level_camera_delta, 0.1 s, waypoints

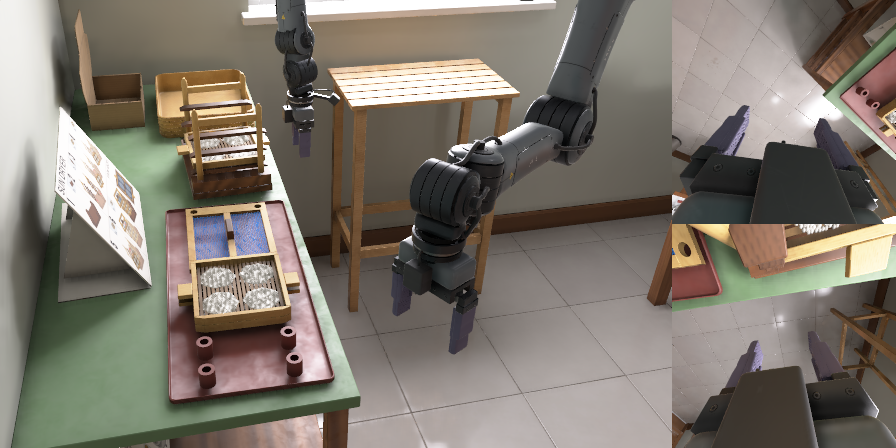R -77 839 1713, 0 100 0, -27 0 96, 66. L 141 638 759, 0 100 0, -67 0 74, 94. Base. Camera 947, 1 53 85, 100 -2 0

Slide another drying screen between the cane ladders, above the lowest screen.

R508500472499497502500 L500500500 B500500500
